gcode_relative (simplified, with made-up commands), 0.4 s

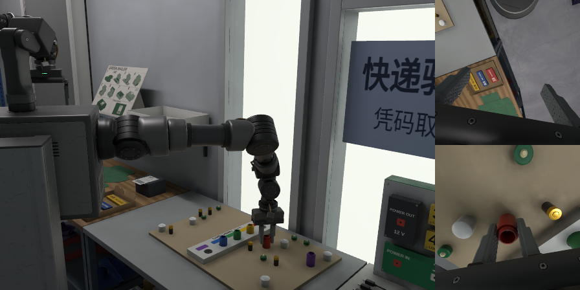R 241 -729 43, 0 0 -100, 0 100 0, 29. L 456 28 540, 0 0 -100, 0 100 0, 110. Base. Camera -973 -303 737, 95 -19 -25, -19 -98 0

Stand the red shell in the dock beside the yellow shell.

T1 G91 G1 X10.2 Y-2.3 Z22.5 A0.0 B0.0 C0.0 S23.7
